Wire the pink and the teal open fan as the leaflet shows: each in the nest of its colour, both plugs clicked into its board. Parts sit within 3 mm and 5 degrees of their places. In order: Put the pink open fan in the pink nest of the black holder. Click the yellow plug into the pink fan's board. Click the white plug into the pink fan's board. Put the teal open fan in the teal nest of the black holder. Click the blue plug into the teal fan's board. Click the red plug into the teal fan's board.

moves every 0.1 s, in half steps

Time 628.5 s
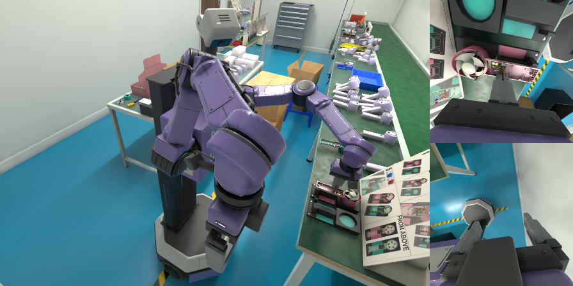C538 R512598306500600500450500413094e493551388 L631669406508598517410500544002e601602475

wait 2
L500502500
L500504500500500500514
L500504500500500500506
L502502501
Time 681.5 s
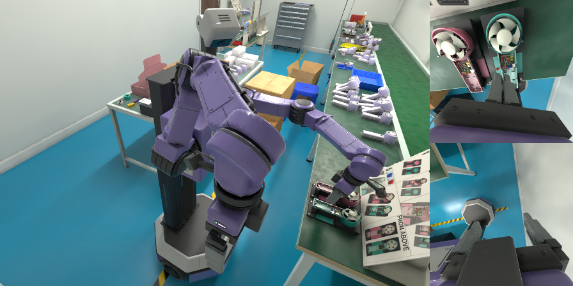C538 R512598306500600500450500413094e493551388 L616665385490599512423500437008e597614458

L513502516498596499500
L514500515498596499500
L514500512498596499500
L515500510498596499505
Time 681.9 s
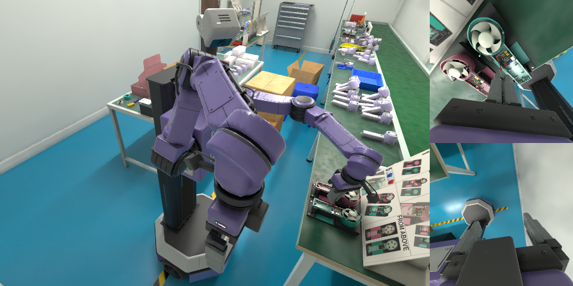C538 R512598306500600500450500413094e493551388 L618665387498599514401500486009e597612460

L515500510500596500500
L514502508500592500497
L513510506500578500500
L509520504498560499500
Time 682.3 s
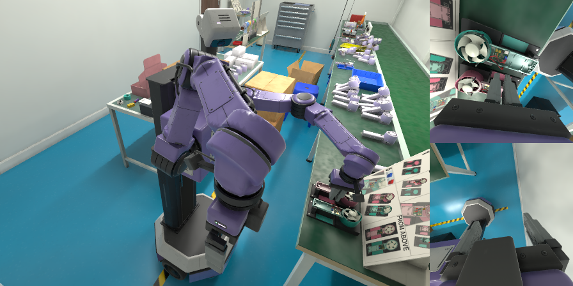C538 R512598306500600500450500413094e493551388 L621666388505599513406500535010e598609462

L505522503500536500500
L502516501
hold
hold
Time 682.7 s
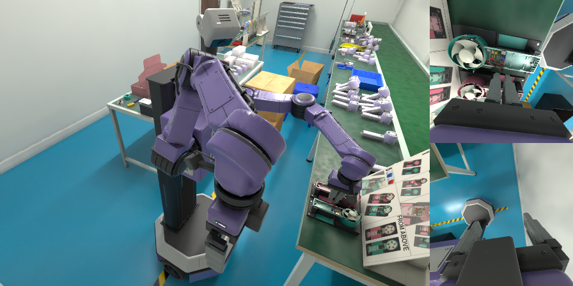C538 R512598306500600500450500413094e493551388 L621669388506599513411500545010e599610463

hold
L500500500
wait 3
L500506497500498500500
L501512496
L499514494
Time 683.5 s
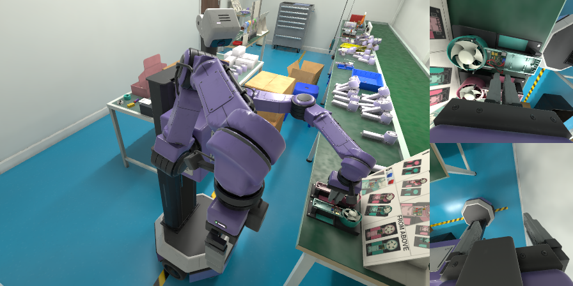C538 R512598306500600500450500413094e493551388 L621670388506599513410500544010e598611463

L500510497
L498506499
hold
hold
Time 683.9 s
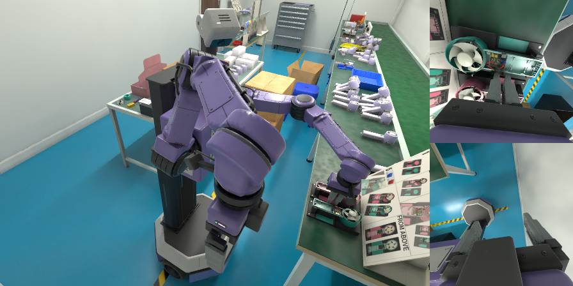C538 R512598306500600500450500413094e493551388 L621671388506599513410500544010e598611462

L500500500500500500490
hold
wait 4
L501494498
L502488497
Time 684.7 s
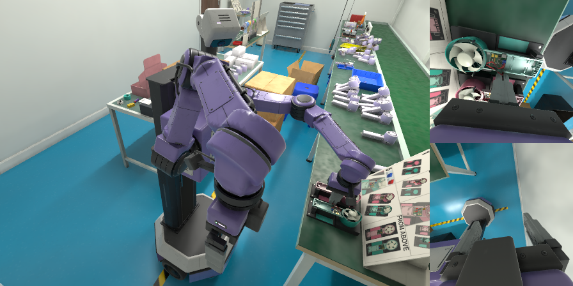C538 R512598306500600500450500413094e493551388 L621671388506599513410500544002e598611462

L504484498
L502484497
L499490492
L493494485
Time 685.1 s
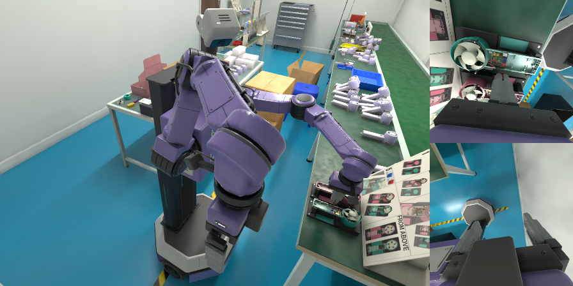C538 R512598306500600500450500413094e493551388 L621668387506599513410500544002e598610461

L492500484
L495500487
hold
L500500497
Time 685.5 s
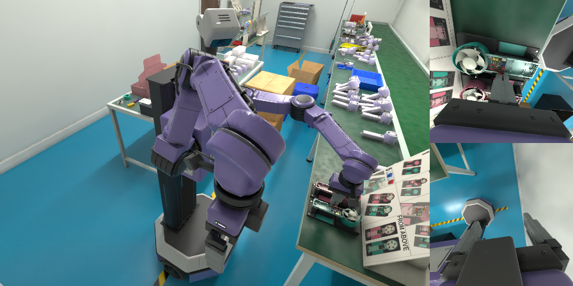C538 R511598306500600500450500413094e493551388 L620668385506599513410500544002e597610459

hold
hold
hold
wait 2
L497500493501498498500
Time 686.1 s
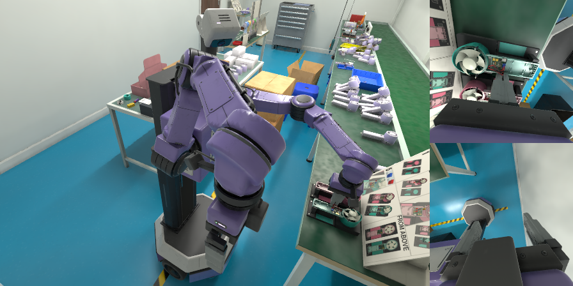C538 R512598306500600500450500413094e493551388 L620668385506599513410500544002e597610459

L495500489504498498500
hold
L496502492
L500504497
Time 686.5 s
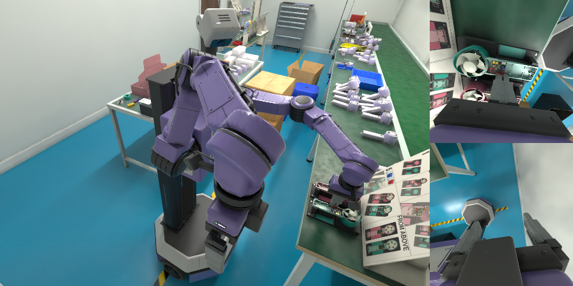C538 R511599306500600500450500413094e493551388 L620669383507599515410500543002e595610457

L500506500
L500508500
L500508500
L500508500
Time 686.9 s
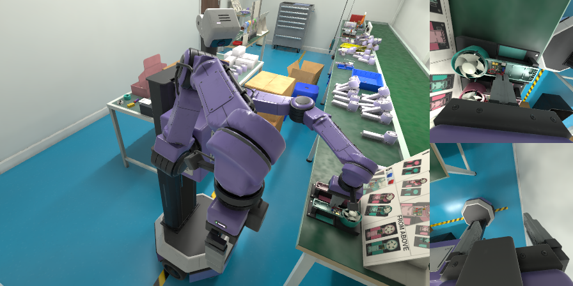C538 R512598306500600500450500413094e493551388 L620670383507599515410500543002e595611456

L500508500
hold
L500508500
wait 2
L500502500
L500496500
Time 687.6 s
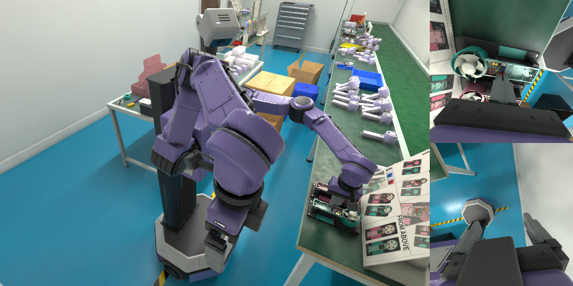C538 R511598306500600500450500413094e493551388 L620670383507599515410500544002e595611456

hold
L500494500
hold
hold
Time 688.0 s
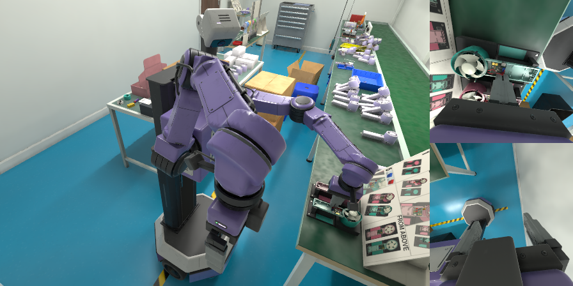C538 R512598306500600500450500413094e493551388 L620669383507599515410500544002e595611456

hold
hold
L500502500
L500504500500500500514
L500504500500500500506
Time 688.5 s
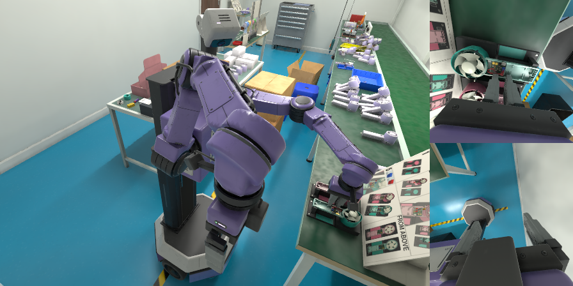C538 R512598306500600500450500413094e493551388 L620670383507599515410500544016e595611456

hold
L502500504
L503494507
L504476512497498500500
